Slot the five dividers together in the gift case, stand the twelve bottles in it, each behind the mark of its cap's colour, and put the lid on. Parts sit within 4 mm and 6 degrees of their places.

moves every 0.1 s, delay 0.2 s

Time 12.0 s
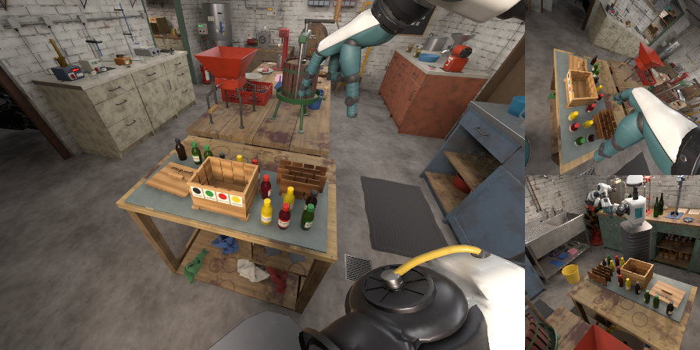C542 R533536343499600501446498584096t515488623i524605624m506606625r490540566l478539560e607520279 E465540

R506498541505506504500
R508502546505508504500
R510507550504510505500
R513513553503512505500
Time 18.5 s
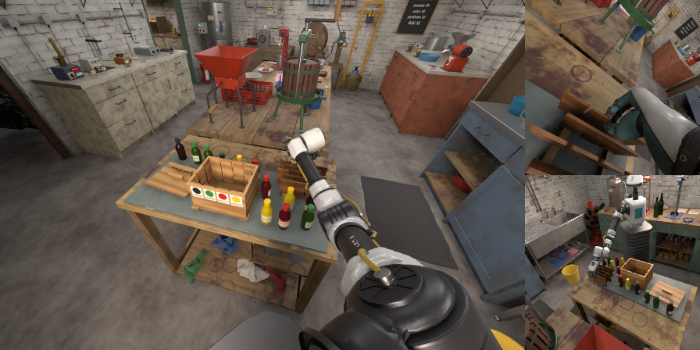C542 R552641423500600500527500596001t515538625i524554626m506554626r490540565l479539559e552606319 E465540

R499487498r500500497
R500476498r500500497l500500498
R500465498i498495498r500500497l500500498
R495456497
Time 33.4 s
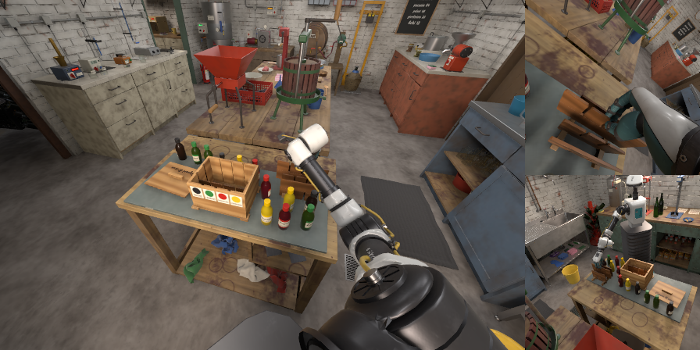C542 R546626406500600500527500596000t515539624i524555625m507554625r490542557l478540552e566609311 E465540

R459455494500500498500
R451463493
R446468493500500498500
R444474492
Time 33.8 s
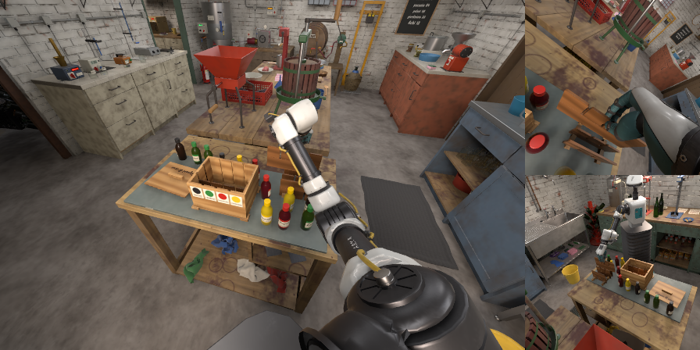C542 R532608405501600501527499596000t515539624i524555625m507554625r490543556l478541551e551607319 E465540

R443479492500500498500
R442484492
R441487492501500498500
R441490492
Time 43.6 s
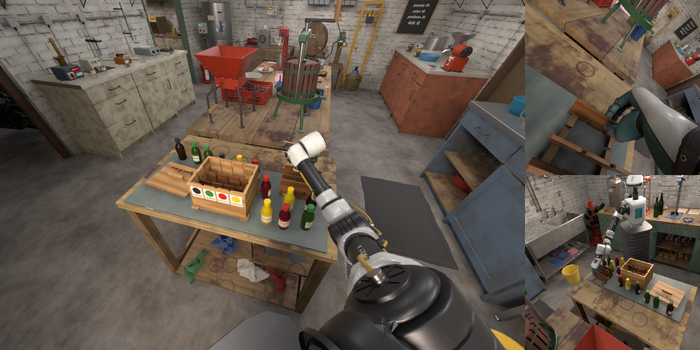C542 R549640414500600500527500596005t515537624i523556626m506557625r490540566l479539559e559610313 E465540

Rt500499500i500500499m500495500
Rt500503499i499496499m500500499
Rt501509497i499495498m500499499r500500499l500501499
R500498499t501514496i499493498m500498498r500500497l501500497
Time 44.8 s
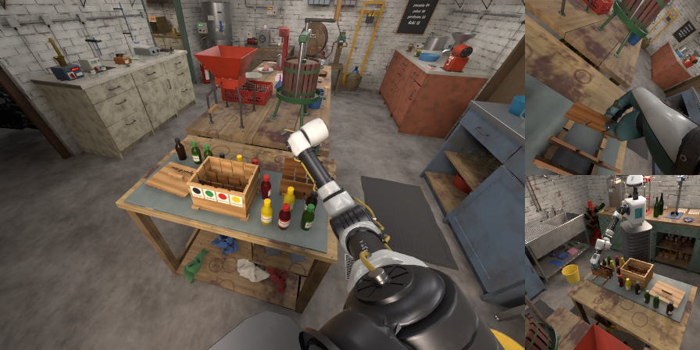C542 R548625414500600501526499597001t515538624i525552626m506555625r491540560l479539554e560607316 E465540

R471464493501482499500
R468469492501480499500
R466473491501480500500r500501499l500501499
R464477491501480500500
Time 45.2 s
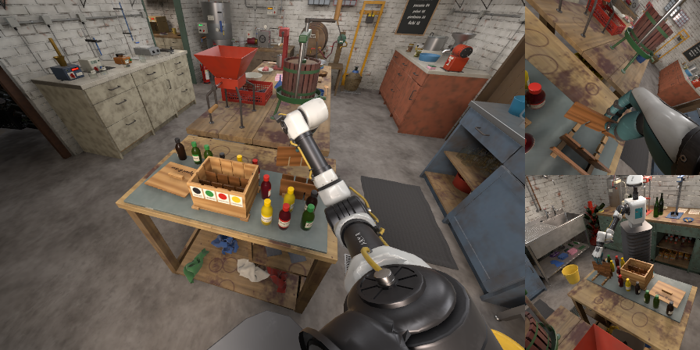C542 R538609412501600501506498600001t515538624i525552626m506555625r490541557l479540552e557603320 E465540

R462481491500480499500
R461483491501480499500r500502499l500501500
R460485490501480500500
R460487490501480500500
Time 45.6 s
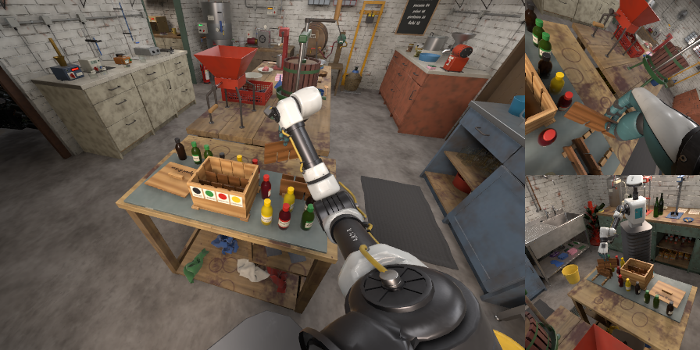C542 R523601409502600503478498597001t515538624i525552626m506555625r490542557l478541551e549601324 E465540

R459489490501480500500
R459491490501480499500
R459492490501480499500
R459493490501480499500
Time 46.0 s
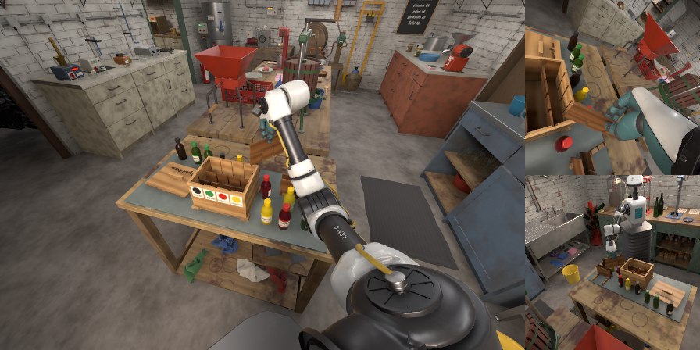C542 R507597406501600505452497587001t515538624i525552626m506555625r490543556l478542551e539600325 E465540

R459495490501480500500
R459496490501480500500
R459497490501480500500
R459498490501480499500
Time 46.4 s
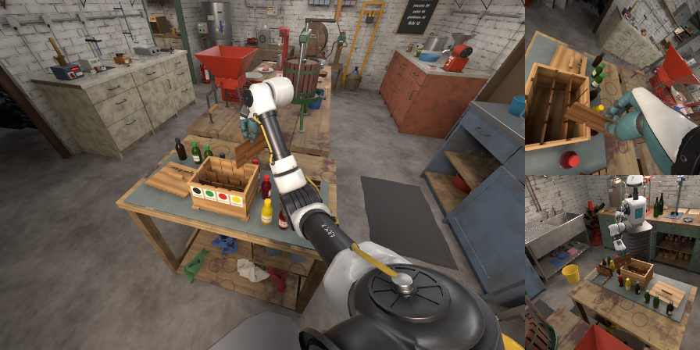C542 R493595403501600506432497573001t515538624i525552626m506555625r490543556l478542551e527598326 E465540

R459499490501480499500
R458499490501480500500
R459500490501482500500
R459501490501484500500
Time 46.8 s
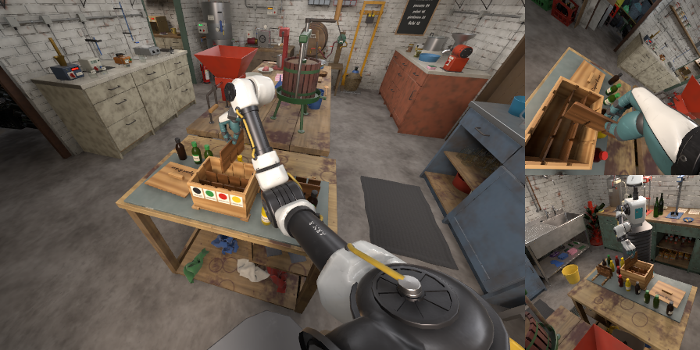C542 R474596400501600507412497548001t515538624i525552626m506555625r490543556l478542551e516595326 E465540

R462501490501487500500
R470501492501492500500
R480501494
R490501497
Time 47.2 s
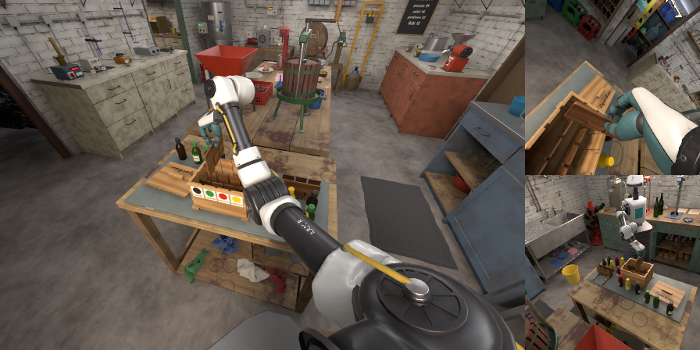C542 R458597397499600508404497528001t515538624i525552626m506555625r490543556l478542551e505590325 E465540

R497502498
R500503498
R500503498
R500502498
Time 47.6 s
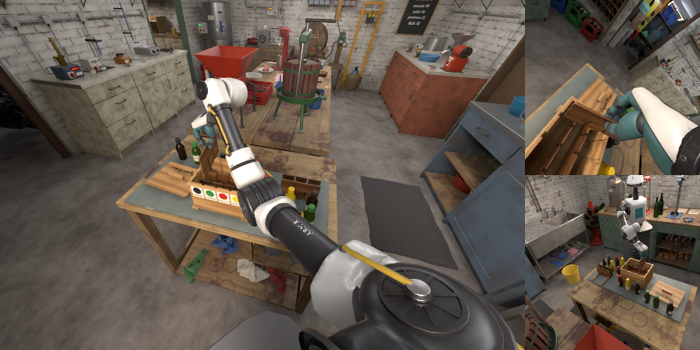C542 R455598396499600508404497527001t515538624i525552626m506555625r490543556l478542551e502589324 E465540

R500501498
hold
Rt503512495i497493497m500495497
hold
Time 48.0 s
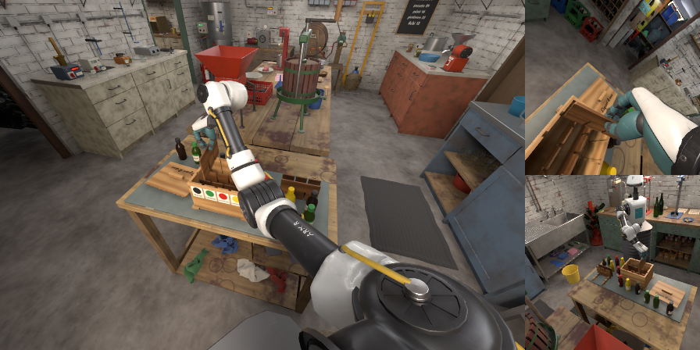C542 R455600396499600508404497527001t515538624i525552626m506555625r490543556l478542551e502590323 E465540

hold
hold
hold
hold
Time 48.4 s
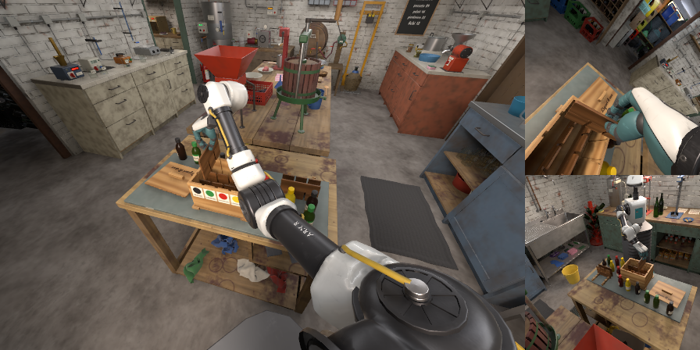C542 R455600396499600508404497527000t515538624i524553626m507554624r490543556l478542551e502590323 E465540

R499498499500502499500
R499498500500505500500
R499498500500506500500
R500499499500505500500
R500499498500503500500
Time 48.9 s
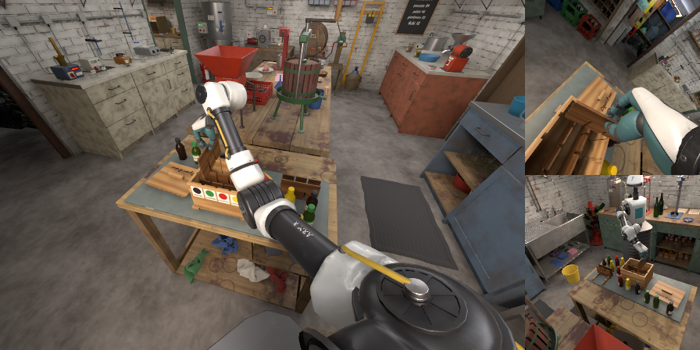C542 R455600397499600508405497531000t515538624i524553626m507554624r490543556l478542551e502590323 E465540

hold
R500498499
hold
hold
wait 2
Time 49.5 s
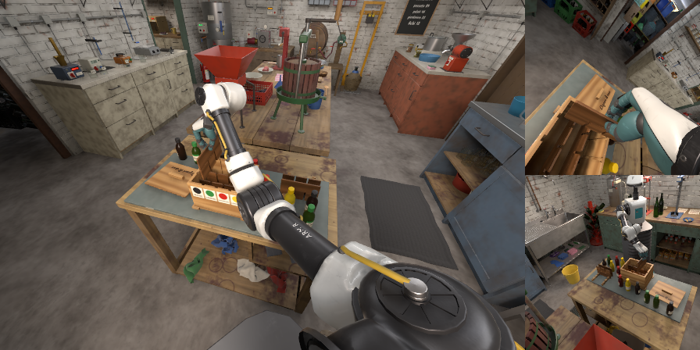C542 R455600397500600508406497535000t515538624i524553626m507554624r490543556l478542551e501591322 E465540

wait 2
R499500493
R498502489
R498504490
R498504494
R499504497
R499504497
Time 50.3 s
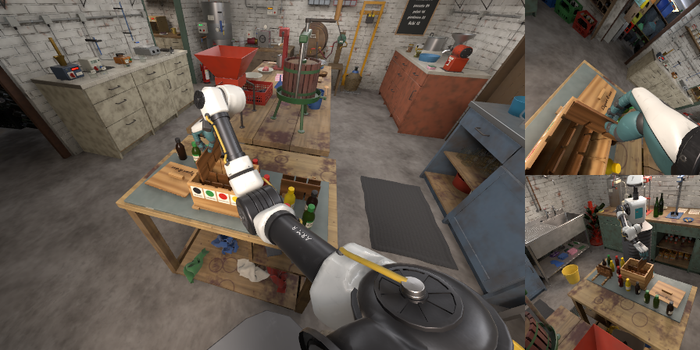C542 R454601394500600508406497535000t515538624i524553626m507554624r490543556l478542551e501594321 E465540

R499505496
R499505495
R500506498498500501500
R501506502496500502500
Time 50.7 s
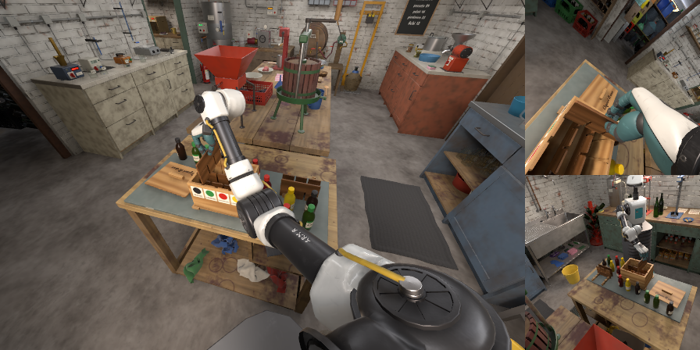C542 R454603394500600508406497535000t515538624i524553626m507554624r490543556l478542551e501596320 E465540

R502506505495500502500
R502505505495500501500
R501503502497500501500
hold
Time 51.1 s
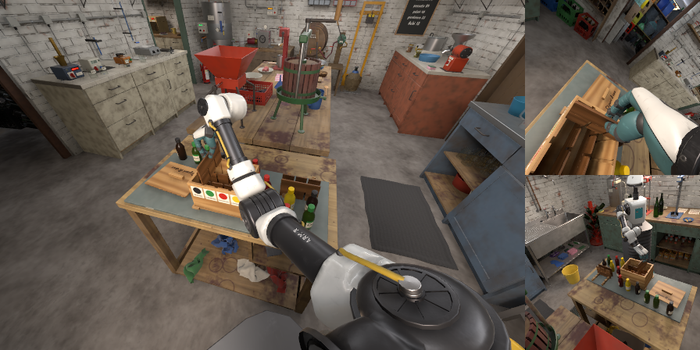C542 R454607394498600504406497535000t515538624i524553626m507554624r490543556l478542551e503595321 E465540

hold
hold
hold
R500505499
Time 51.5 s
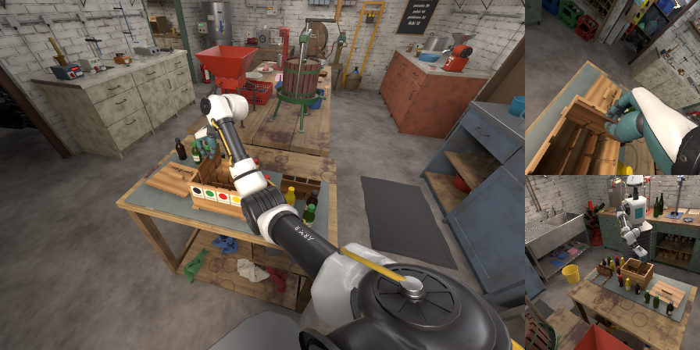C542 R454608395497600501406497535000t515538624i524553626m507554624r490543556l478542551e504595321 E465540

R500513499
R500525499
R499533498
R499539498
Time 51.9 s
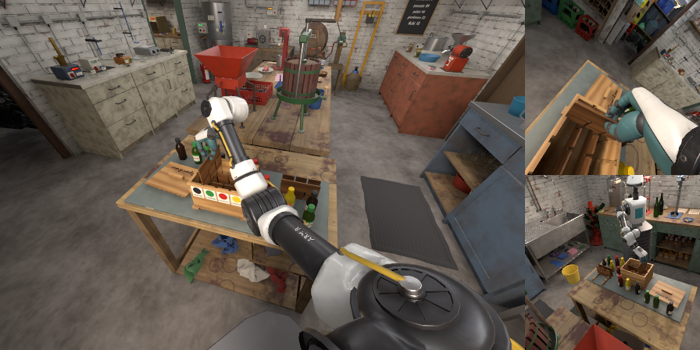C542 R454611395497600501406497535000t515538624i524553626m507554624r490543556l478542551e504596321 E465540

R500540498t502512497i499493498m499495499
R500538498
R500534498
R499524498
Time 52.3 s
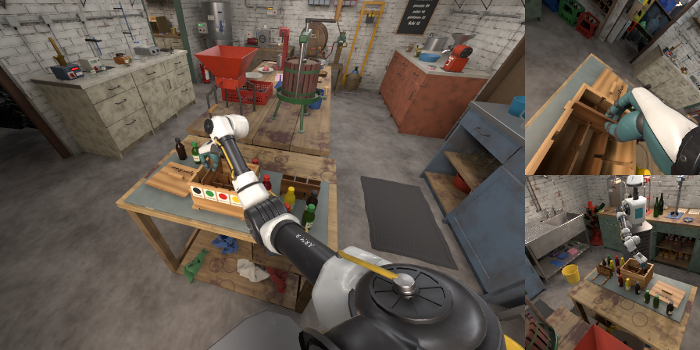C542 R454626395497600501406497535001t515538624i524553626m507554625r490543556l478542551e506602318 E465540

R499515498
R500506498
R500501498
hold
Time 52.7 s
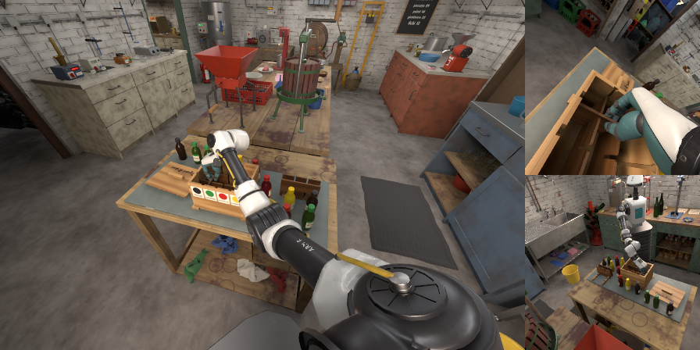C542 R454637395497600501406497535000t515538625i525553626m506554625r490543556l478542551e507605316 E465540

hold
Rt501506498i499496499m500497499
Rt500499500i500499500m500499500
Rt500498500i500502500m500502500
R500499498t500496500i500505500m500505500
Rt500495500i500510500m500507500r500499502l500499501
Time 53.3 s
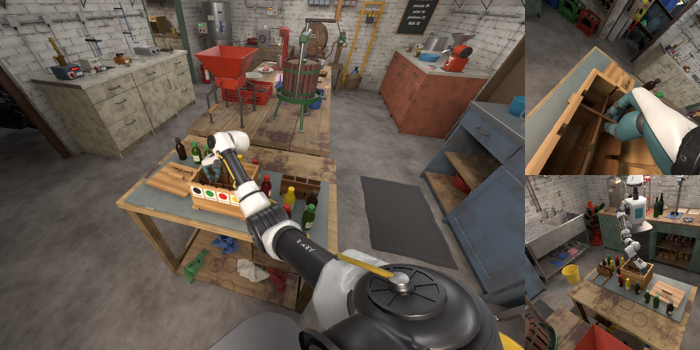C542 R454638395497600501406497535002t515536625i525553626m506555626r490543556l478542551e507605316 E465540

Ri499508499m500505500r500500504l501498505
Rt500499500i499504499m500502500r500499504l500499503
Rr500498506l501499505
R500494499i500499500r500498505l501499504
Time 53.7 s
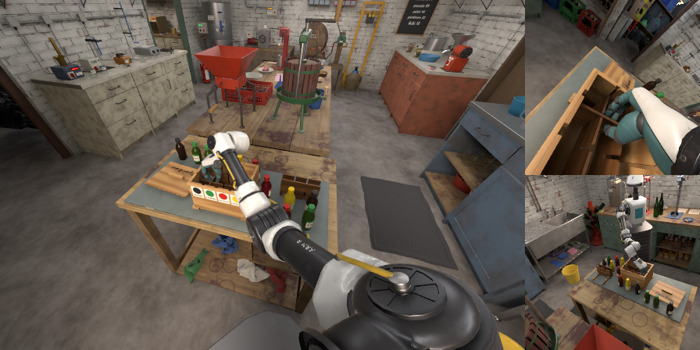C542 R454638395497600501406497535015t514531625i524561626m506561626r490543559l478540554e507605316 E465540

R500486499r500499504
R504475499500502500500l500499502
R511464498500507499500r500500502
R521462498500512499500l500500501
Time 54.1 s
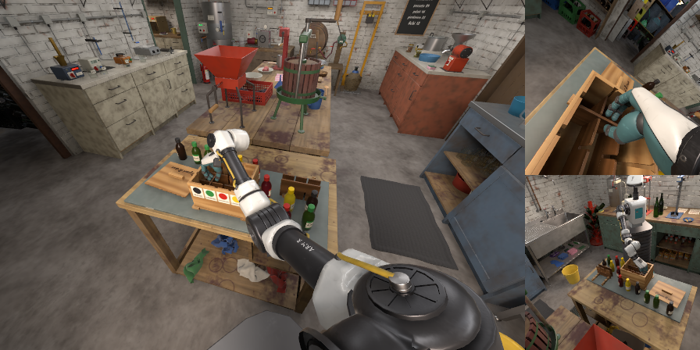C542 R454635395497600501406497535013t515532625i524561625m506561625r490540565l479539558e507605316 E465540

R529468497500517500500
R536478497499519500500
R539485497499520500500
R541490498499521499500
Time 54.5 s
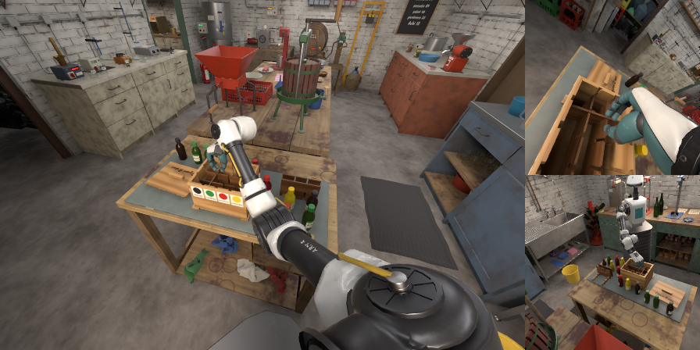C542 R464622395497600502414497551013t515532625i524561625m506561625r490540566l479539559e511606316 E465540

R541494497499521499500
R541496497499521499500
R541498497500520500500
R542500498500521499500
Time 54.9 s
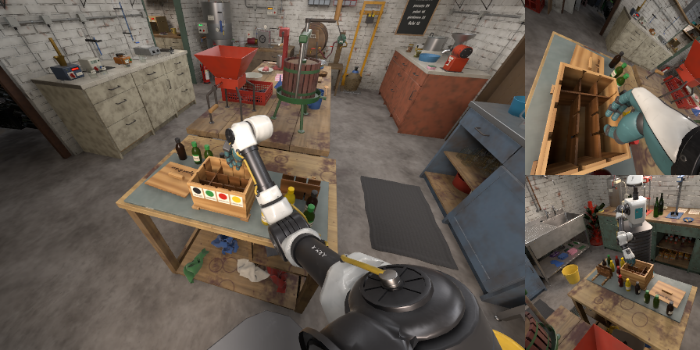C542 R478619394498600501430498571013t515532625i524561625m506561625r490540566l479539559e521612314 E465540

R542502497499521499500
R541502497499521499500
R541503497500520500500
R541504498500520500500
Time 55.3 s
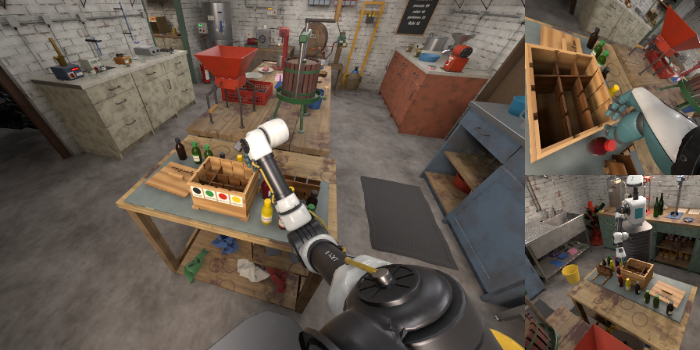C542 R497620393499600501457499590013t515532625i524561625m506561625r490540566l479539559e533617312 E465540

R541505498499520499500
R540506497499521499500
R541507497500521499500
R541507497500521499500
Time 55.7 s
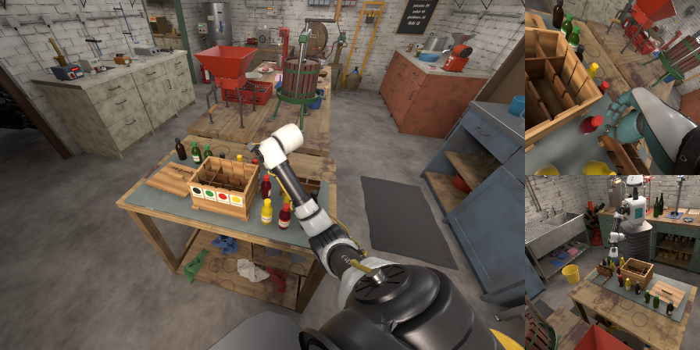C542 R513622393499600500484500599013t515532625i524561625m506561625r490540566l479539559e547618309 E465540

R540507497499521500500
R540508497499519500500
R540509498500516499500
R535508498500512499500
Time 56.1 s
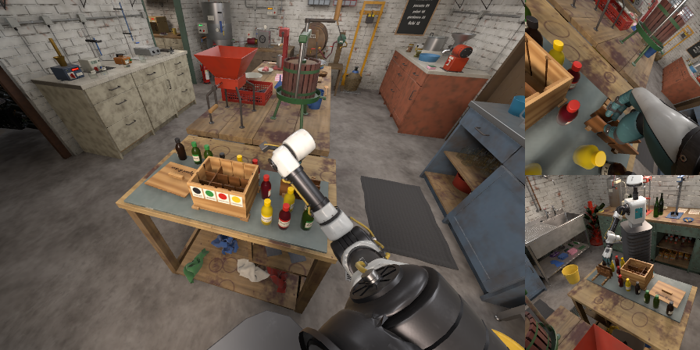C542 R530626392499600500513500599013t515532625i524561625m506561625r490540566l479539559e561616306 E465540

R525506498500507500500
R515505498
R506506498
R501506499
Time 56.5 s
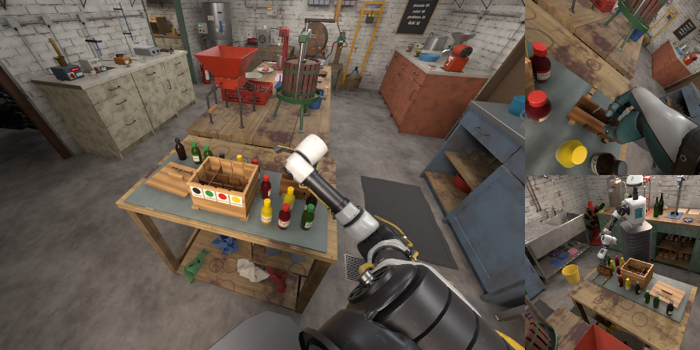C542 R542630391500600500527500596013t515532625i524561625m506561625r490540566l479539559e575610303 E465540

hold
hold
hold
hold
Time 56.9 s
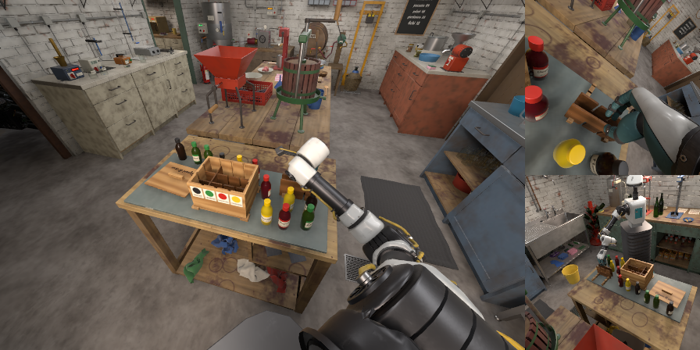C542 R543632391500600500527500596013t515532625i524561625m506561625r490540566l479539559e578609302 E465540

hold
hold
hold
R498498500
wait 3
R499502498
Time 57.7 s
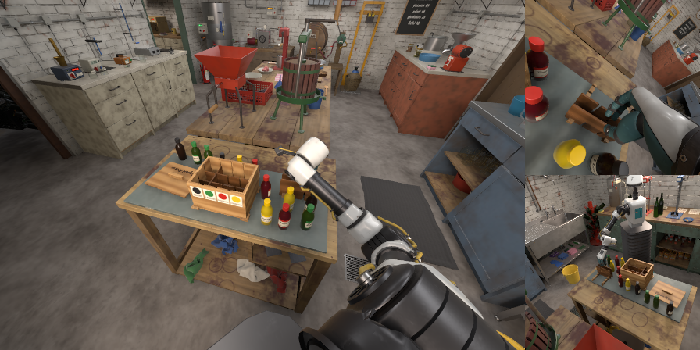C542 R543632391500600500527500596013t515532625i524561625m506561625r490540566l479539559e577610302 E465540

R498507498
R498513498500500499500
R498515498t500506500i500495500m500495500
R499513498
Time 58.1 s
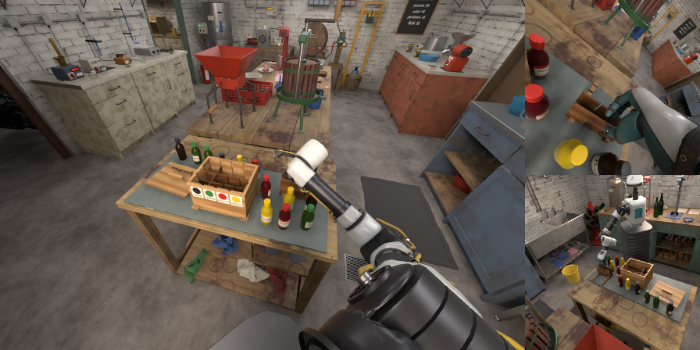C542 R543634391500600500527500596013t515532625i524561625m506561625r490540566l479539559e577611302 E465540

R499508499t500506500i500494500m500494500
R499503499t500506500i500494500m500494500
Rt500501500m500494500
Rt501505498i499498499m500499499
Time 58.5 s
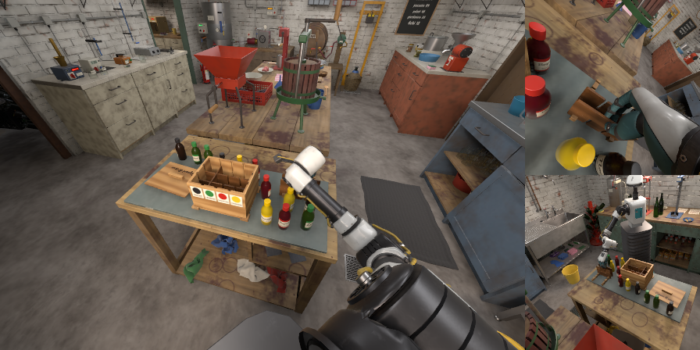C542 R542639391501600500527500596003t515538625i524556626m506556626r490540566l479539559e575614300 E465540

Rt502511496i498497498m500498497r500500498l500500498
Rt502516495i498496498m500497497r500500497l501500497
Rt502513495
Ri499493498m499494498r500500497l501501497
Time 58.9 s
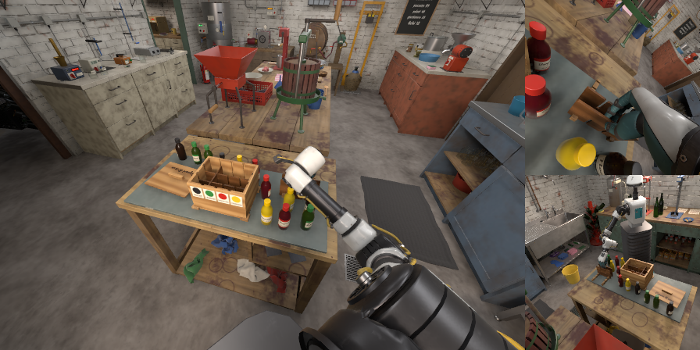C542 R542639391500600500527500596001t515539625i524555626m506555625r490540565l479539558e574614300 E465540

R499494499t501512496i499493497m499494497r500500497
R499487500r500500497l500500498
R499475500r500500497l500500498
R499463499
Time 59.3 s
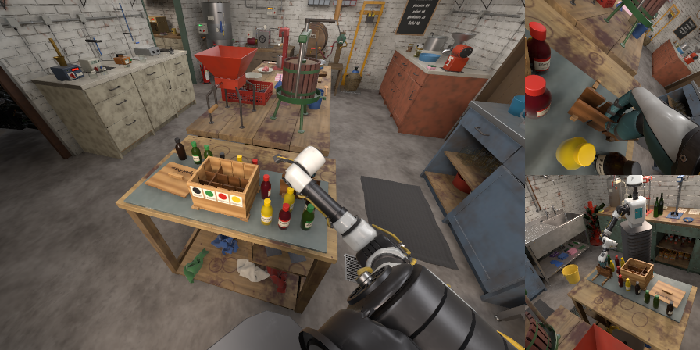C542 R542638391500600500527500596001t515539624i524554626m506554625r490540561l479540555e575614300 E465540

R496454499500497500500r500501497l500501498
R491451499501493500500
R486455498501488500500
R484463498501483499500r499501498l500501499
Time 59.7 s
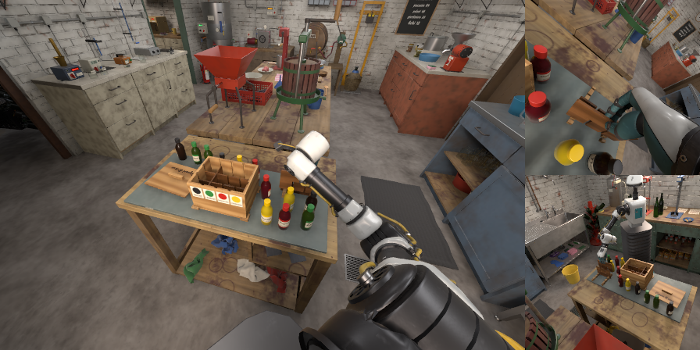C542 R541624391500600500525500597000t515539625i524554625m506555625r490541558l479540553e577608304 E465540

R483470498501480499500
R480474499501479499500
R478477499501480500500
R475479498501480500500
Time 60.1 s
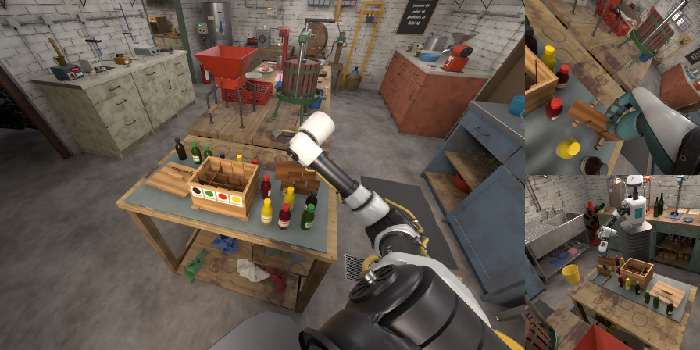C542 R535610391502600502501498600000t515539625i524554625m506555625r490542556l478542551e580601309 E465540

R474481498501479499500
R473483498501479499500
R472485498501479500500
R471487498501480500500
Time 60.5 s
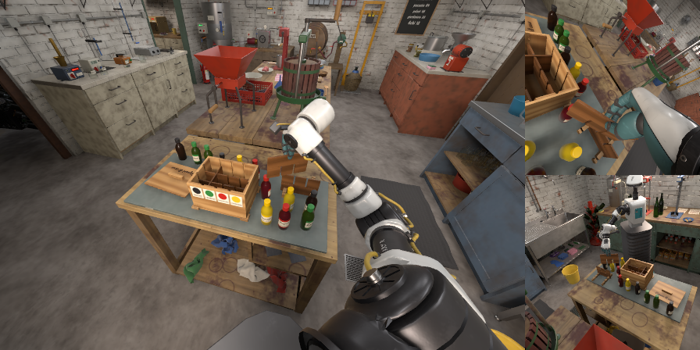C542 R526603390502600503472498596000t515539625i524554625m506555625r490542556l478542551e575600313 E465540

R471488498501480499500
R470490498501480499500
R470491498501480499500
R470492497501479500500
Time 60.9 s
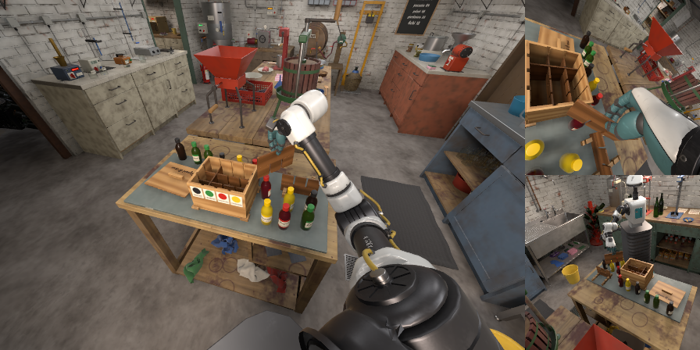C542 R516599390502600504450497586000t515539625i524554625m506555625r490542556l478542551e563603318 E465540

R470493497501479500500
R470494497502480499500
R469496497502480499500
R469497497501480499500
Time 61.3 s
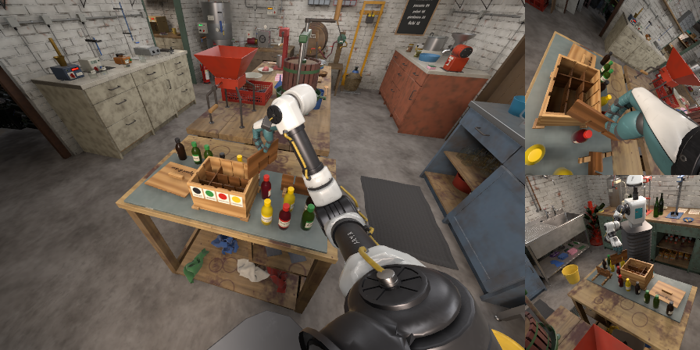C542 R503596390501600506425497566000t514539625i524554625m506555625r490542556l478542551e551603322 E465540

R470497497501480500500
R469498497501480500500
R470499497501482500500
R471500497501487499500
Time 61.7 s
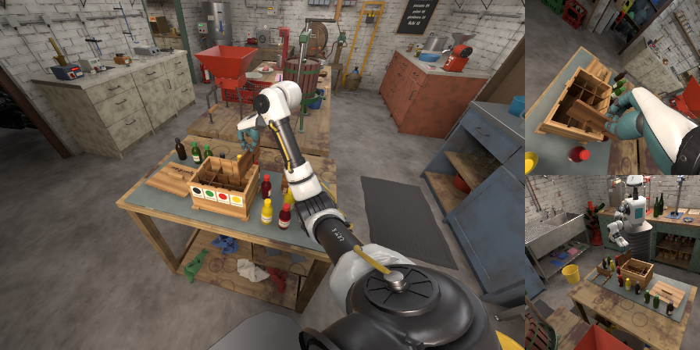C542 R492596389500600508411497545000t515539625i524554625m506555625r490542556l478542551e537602324 E465540

R477500497501493499500
R486500498
R495501498
R499503499
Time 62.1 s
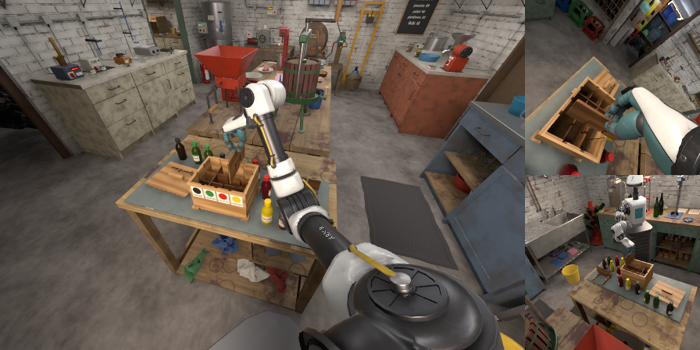C542 R480597389500600509404497527000t514539625i524554625m506555625r490542556l478542551e526600325 E465540

R500503499
R500503499
hold
hold
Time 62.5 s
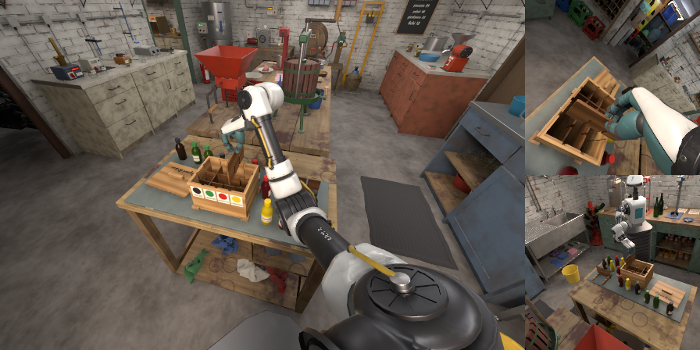C542 R480598389500600509404497527000t514539625i524554625m506555625r490542556l478542551e524601324 E465540

R500498498
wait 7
R500498498
hold
hold
R498501493500501498500
R497503489500502496500
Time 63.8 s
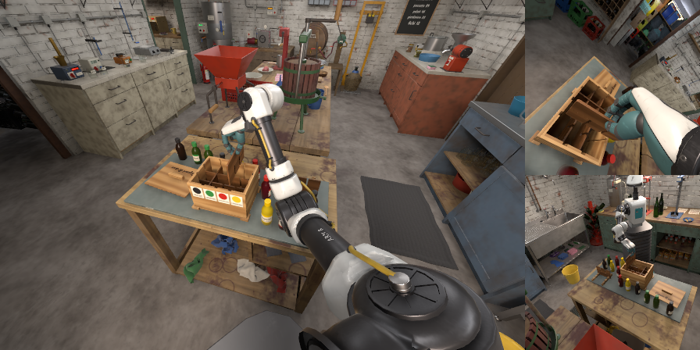C542 R480599389500600509404497527000t514539625i524554625m506555625r490542556l478542551e525601324 E465540

R497504490500502497500
R499504495
R500505498
R500505498
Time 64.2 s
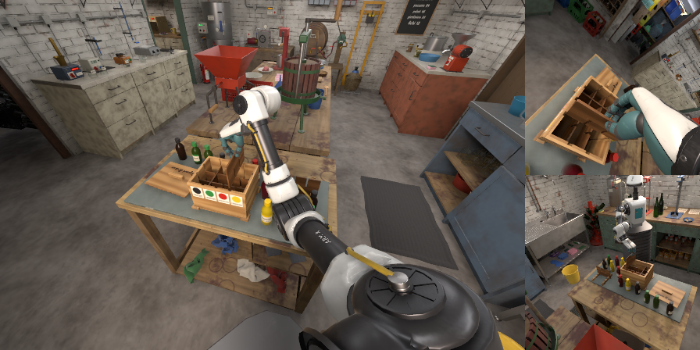C542 R479600387503600509404500529000t514539625i524554625m506555625r490542556l478542551e523603322 E465540

R499504496
R499504495
R499505498498500500500
R501506502496500501500
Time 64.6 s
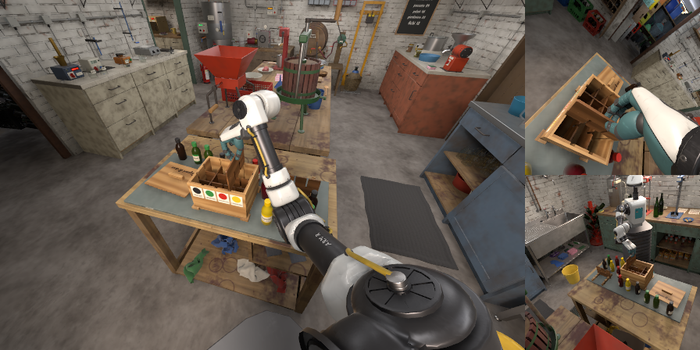C542 R479603386503600509404501529000t514539625i524554625m506555625r490542556l478542551e523605321 E465540

R502506505495500502500
R502506505495500502500
R501504502496500501500
R500500500
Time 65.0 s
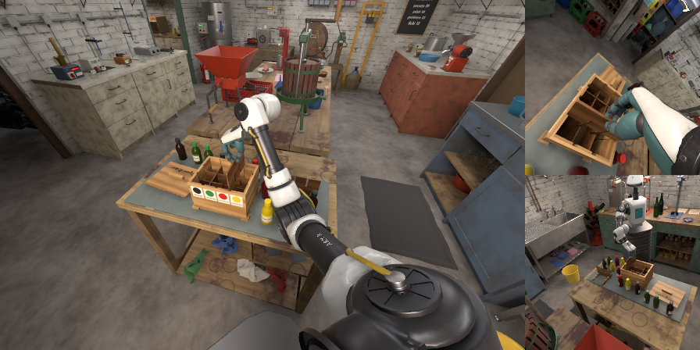C542 R480606387502600504404501529000t514539625i524554625m506555625r490542556l478542551e525605322 E465540

hold
hold
hold
R499504498
